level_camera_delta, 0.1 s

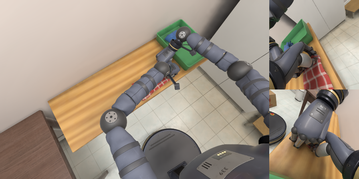R 167 736 410, 2 100 -6, -82 -2 -58, 0, tips 17 43 123, 23 55 125, 6 53 123, -10 43 56, -22 42 51. L 204 736 351, -3 100 5, -82 0 -58, 0, tips 16 -43 122, 23 -55 125, 6 -53 124, -10 -43 56, -22 -42 51. Base. Camera 751, -1 94 34, 100 1 0

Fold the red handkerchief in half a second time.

R497498498500500500500t502523489i497487495m499491495r500500499l500500500 L497497498500500500500t502479490i498511495m499510494r500500500l500500501 B500500500
